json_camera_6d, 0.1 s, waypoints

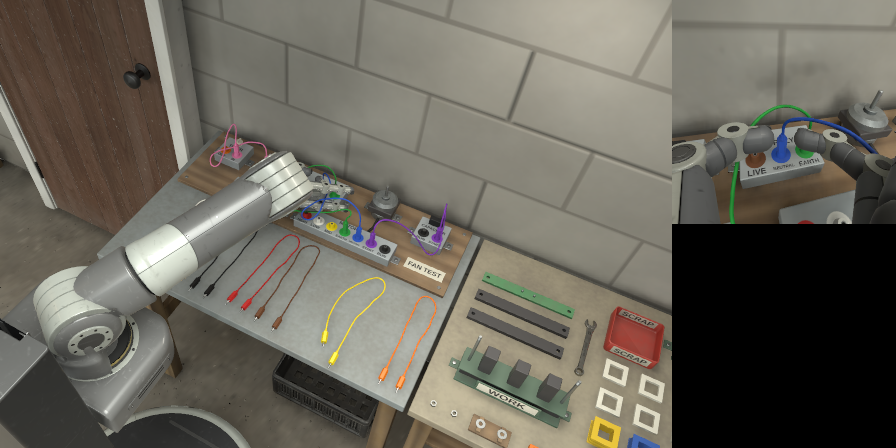R -57 -134 1611, 62 -36 70, 75 53 -39, 18, tips 0 -22 158, 30 125 157, 0 20 160, -30 123 158. Base. Camera 1289, 6 -64 -77
{"arm": {"position": [-0.057, -0.134, 1.611], "rotation": [0.232, -0.768, -0.596, 0.750, 0.532, -0.393], "gripper": 0.018, "thumb": [0.000, -0.022, 0.158], "index": [0.030, 0.125, 0.157], "middle": [0.000, 0.020, 0.160], "ring": [-0.030, 0.123, 0.158]}, "base": [0.000, 0.000, 0.000]}

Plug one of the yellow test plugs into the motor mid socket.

{"arm": {"position": [-0.058, -0.143, 1.566], "rotation": [0.246, -0.822, -0.514, 0.779, 0.483, -0.400], "gripper": 0.018, "thumb": [0.000, -0.021, 0.158], "index": [0.030, 0.125, 0.157], "middle": [0.000, 0.021, 0.160], "ring": [-0.030, 0.126, 0.155]}, "base": [0.000, 0.000, 0.000]}
